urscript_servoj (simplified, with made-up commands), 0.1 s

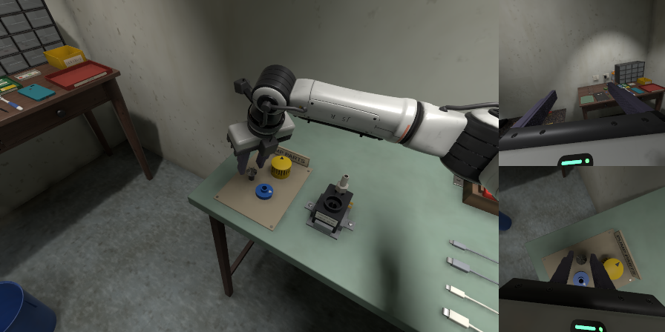R joints 76 29 -79 88 -115 80 45, 580 -111 50, 31 8 -95, 24 -97 0, 41. L joints 140 6 63 134 122 99 -113, 217 643 468, 76 65 -7, 65 -76 0, 128. Torso joints 296. Base. Head -12 45. Camera 150 -17 488, 69 -15 -71, -21 -98 0
right: servoj([1.3341, 0.5070, -1.3798, 1.5428, -2.0063, 1.4023, 0.7790])
right: rq_move(172)
left: servoj([2.4508, 0.1043, 1.0985, 2.3301, 2.1371, 1.7315, -1.9720])
left: rq_move(0)
set_torso([0.296])
set_base([0.000, 0.000, 0.0000])
set_head([-0.2082, 0.7843])

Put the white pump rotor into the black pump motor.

right: rq_move(206)
set_base([0.000, 0.000, -0.0001])
